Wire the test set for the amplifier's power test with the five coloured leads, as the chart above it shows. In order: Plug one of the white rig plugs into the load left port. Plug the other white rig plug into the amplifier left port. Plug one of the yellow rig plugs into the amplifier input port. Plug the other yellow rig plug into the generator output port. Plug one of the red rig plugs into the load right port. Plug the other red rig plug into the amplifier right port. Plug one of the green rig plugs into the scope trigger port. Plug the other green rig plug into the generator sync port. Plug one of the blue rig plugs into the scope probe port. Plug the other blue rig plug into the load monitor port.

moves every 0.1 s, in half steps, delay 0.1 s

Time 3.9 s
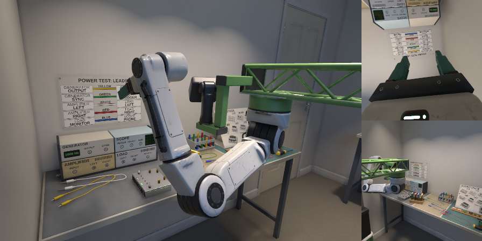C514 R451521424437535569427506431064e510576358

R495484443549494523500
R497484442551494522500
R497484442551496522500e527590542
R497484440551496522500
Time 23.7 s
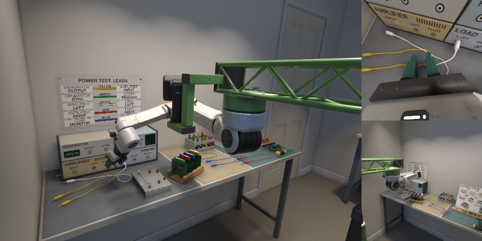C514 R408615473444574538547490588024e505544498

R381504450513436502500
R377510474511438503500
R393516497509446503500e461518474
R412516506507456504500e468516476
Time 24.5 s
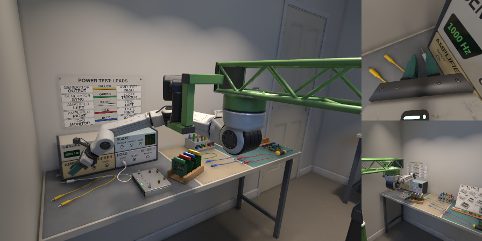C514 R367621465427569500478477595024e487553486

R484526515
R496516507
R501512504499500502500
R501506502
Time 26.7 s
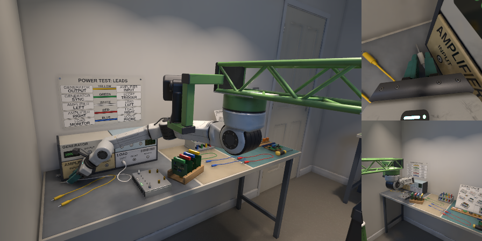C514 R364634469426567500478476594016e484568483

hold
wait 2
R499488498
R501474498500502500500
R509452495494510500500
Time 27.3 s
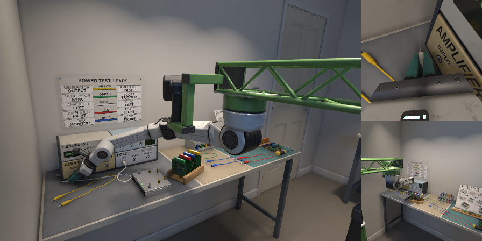C514 R364634469426567500478476594013e484567483

R520438490487518498500
R534434481480530498500e514430519
R544440474474542497500e515432514
R551454481475550499500e518438511
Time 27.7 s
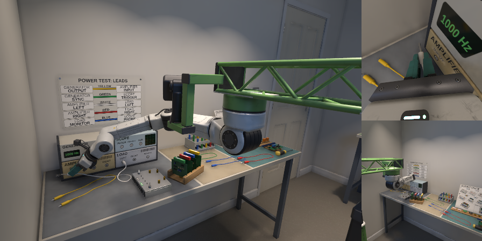C514 R368622467427568504490484598013e486555486

R555468488479552500500
R556486498488556502500
R555506511494562502500
R555518517498566501500
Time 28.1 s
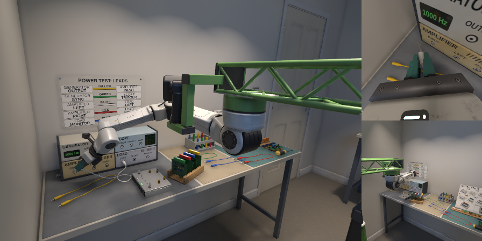C514 R379615465431570520527499596013e489545488

R554526519500568500500
R549530519502564499500
R544532520502560499500
R531530526499548498500
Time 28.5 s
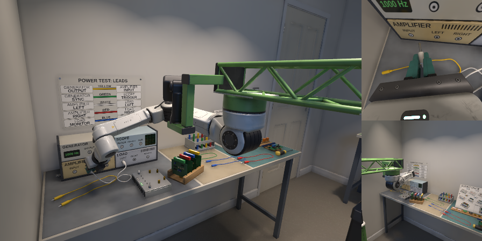C514 R390620469447569549568500573013e484547484

R512528532499532498500
R497520532500516500500
R490512524
R490506516
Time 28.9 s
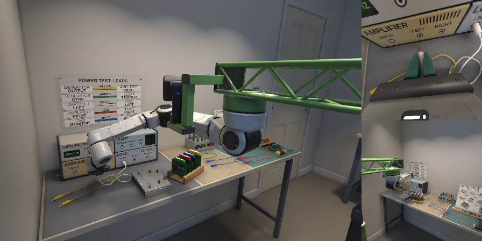C514 R394626475461569561585500553013e481552481

R493502511
R495498506
R499498502
hold
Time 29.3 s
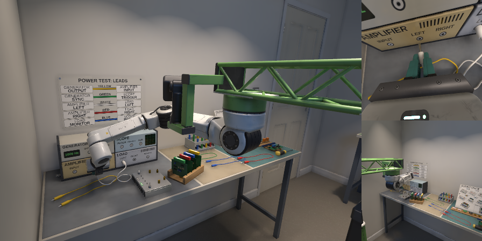C514 R392626478461569561585500553013e481553481

hold
R500498506
R498498515
R495498518
R491500517
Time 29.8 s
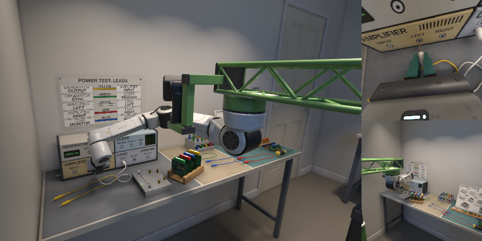C514 R392626480461569561585500553013e481553481

R489500520
R486498523
R487498525e495496497
R486498529
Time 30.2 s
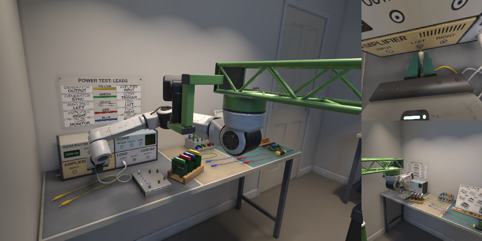C514 R389626483461570560584500554013e481554481

R485498534
R484496538
R488496535
R493496525
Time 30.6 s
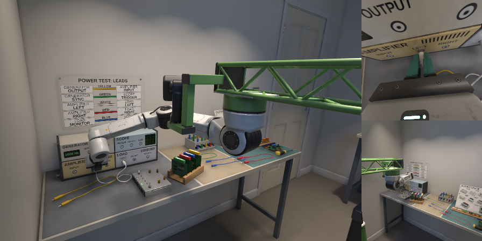C514 R387626487462571559584500554013e481554481

hold
hold
R497498511
R501498502507502502511
R500498500
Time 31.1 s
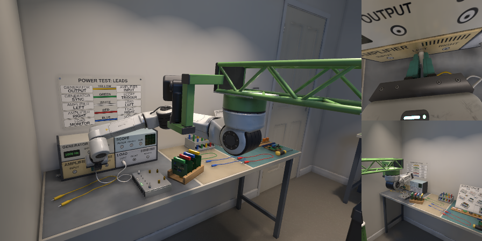C514 R387626487462571559584501554013e481554481

hold
hold
hold
hold
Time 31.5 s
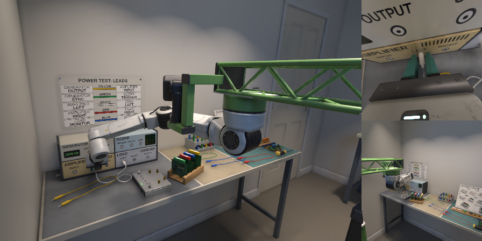C514 R387626488462569561585500553024e480554480

R500500500500500500500
hold
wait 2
R504490493500500500512
R508480485
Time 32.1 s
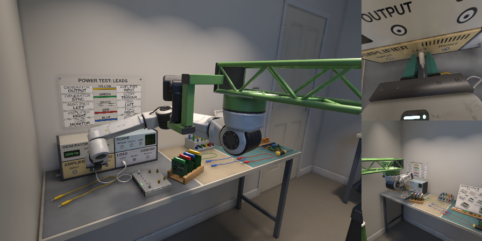C514 R387626487462569561585500553024e480553480

R511468474500494500500
R508464464500486500500
R497472455498472499500
R485484450497458497500
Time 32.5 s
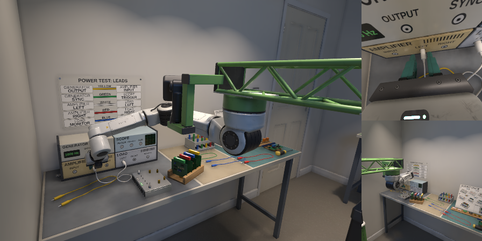C514 R388621482459569559582500557034e482549482

R476494447497446497500
R468500443498440499500
R466504443497438497500
R468504443497438497500
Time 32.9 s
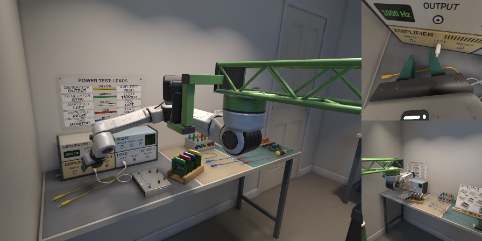C514 R384619471442571539556500583036e486548485

R469502445499436496500
R471504444499436496500
R471502446499440496500
R472502448499442498500
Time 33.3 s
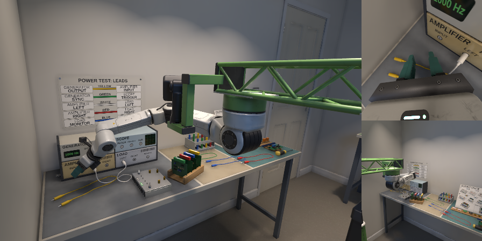C514 R377620459433574509513499599036e488551487

R471500446499442498500
R474502447499442498500
R474504447499442498500
R476506449501442498500
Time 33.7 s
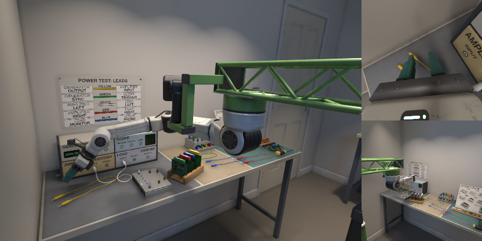C514 R371620447437575481471500596036e485562485

R480514456501450498500
R486522469502464499500
R493526483502480499500
R498520492
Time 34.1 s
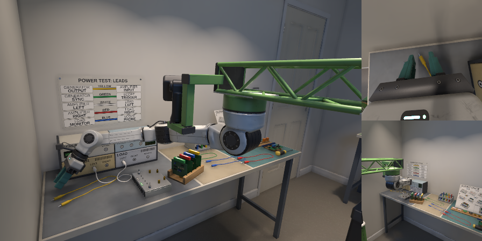C514 R367623438449577461440501580036e478573475

R499514498
R501512502
hold
hold
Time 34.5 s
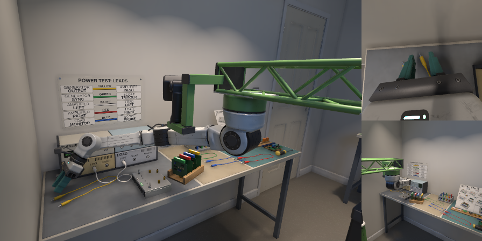C514 R367627437450577460437500578036e477575473

R500500500
hold
R502500499500500500492
R502506499500498500500
R502516501501494502500
R502526501499492502500
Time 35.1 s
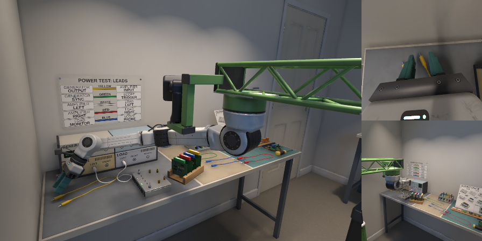C514 R367628437451577459436500577036e478577473

R501532504498492501500
R501532502
R500522500
R502512499
